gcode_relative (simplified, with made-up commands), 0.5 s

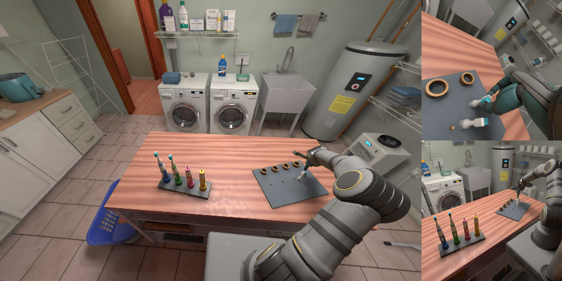R 525 -318 90, 0 0 -100, 65 -76 0, 8, tips 12 25 105, 13 54 106, 5 37 62. Base. Camera 22 165 724, 73 6 -68, 9 -100 0

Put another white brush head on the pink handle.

G91 G1 X0.1 Y-0.1 Z-0.4 A0.0 B-0.2 C0.0 S0.0
M100 (thumb) 1.0 8.5 -3.0
M100 (index) 1.6 -8.6 -2.7
M100 (middle) -0.1 0.4 -2.4
